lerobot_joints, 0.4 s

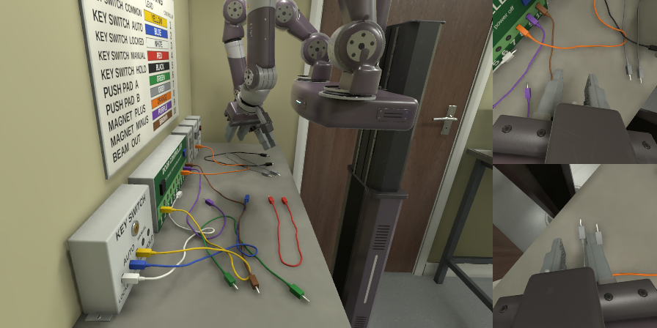R joints 7 49 27 119 -132 -25 -17, 203 -135 107, -47 37 -80, 64 77 -1, 30. L joints -6 11 51 121 -53 -37 -3, 330 55 191, 28 -51 -81, -87 -50 1, 31. Torso joints 883. Base. Camera 309 877 419, -2 -93 -36, -100 1 4
{"right_j1.pos": 6.6, "right_j2.pos": 48.6, "right_j3.pos": 26.7, "right_j4.pos": 119.2, "right_j5.pos": -132.5, "right_j6.pos": -25.2, "right_j7.pos": -16.9, "right_grip.pos": 32, "left_j1.pos": -5.5, "left_j2.pos": 11.3, "left_j3.pos": 51.0, "left_j4.pos": 120.7, "left_j5.pos": -52.6, "left_j6.pos": -37.3, "left_j7.pos": -2.7, "left_grip.pos": 33, "t1.pos": 883.0, "forward.pos": 0.0, "left.pos": 0.0, "turn_left.pos": 0.0}

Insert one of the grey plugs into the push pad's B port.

{"right_j1.pos": 4.4, "right_j2.pos": 55.1, "right_j3.pos": 36.6, "right_j4.pos": 107.7, "right_j5.pos": -115.5, "right_j6.pos": -23.5, "right_j7.pos": -29.3, "right_grip.pos": 32, "left_j1.pos": -5.6, "left_j2.pos": 11.2, "left_j3.pos": 51.0, "left_j4.pos": 120.7, "left_j5.pos": -52.5, "left_j6.pos": -37.3, "left_j7.pos": -2.7, "left_grip.pos": 33, "t1.pos": 883.0, "forward.pos": 0.0, "left.pos": -0.1, "turn_left.pos": 0.0}
